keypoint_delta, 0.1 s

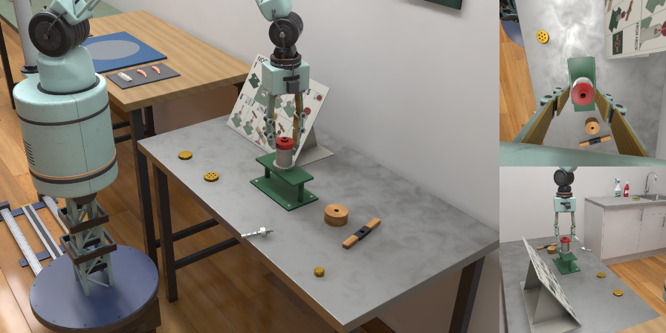R 100 838 1626, 1 100 0, 93 0 37, 68. Camera 1030, 0 50 87, 100 1 0

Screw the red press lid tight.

R500500500517500473482500528
